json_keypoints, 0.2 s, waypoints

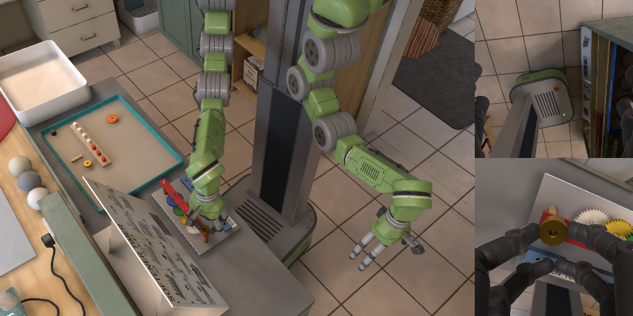R 490 158 87, 0 -1 -100, 25 -97 0, 20, tips 18 -18 146, 18 18 146, -18 8 142, -18 -8 142. L 245 556 125, 0 0 -100, 96 -29 0, 126, tips 18 74 147, 18 -74 147, -18 -74 147, -18 74 147. Base. Camera 905 618 1135, -48 -42 -77, -68 73 2
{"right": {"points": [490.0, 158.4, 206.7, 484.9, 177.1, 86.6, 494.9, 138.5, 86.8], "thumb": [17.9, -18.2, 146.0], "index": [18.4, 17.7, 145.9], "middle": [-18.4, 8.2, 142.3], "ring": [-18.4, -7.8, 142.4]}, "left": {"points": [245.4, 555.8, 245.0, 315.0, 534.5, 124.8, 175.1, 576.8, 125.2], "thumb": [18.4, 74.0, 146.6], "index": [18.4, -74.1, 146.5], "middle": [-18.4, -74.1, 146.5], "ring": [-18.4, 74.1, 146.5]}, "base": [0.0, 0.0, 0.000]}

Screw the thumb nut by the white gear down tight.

{"right": {"points": [490.5, 167.3, 206.9, 493.8, 179.4, 86.9, 486.7, 155.2, 86.9], "thumb": [18.9, -8.4, 143.1], "index": [18.4, 6.5, 141.7], "middle": [-18.4, 6.5, 141.6], "ring": [-18.4, -6.0, 141.7]}, "left": {"points": [245.7, 555.8, 244.9, 315.1, 534.5, 124.6, 175.2, 576.8, 125.2]}}
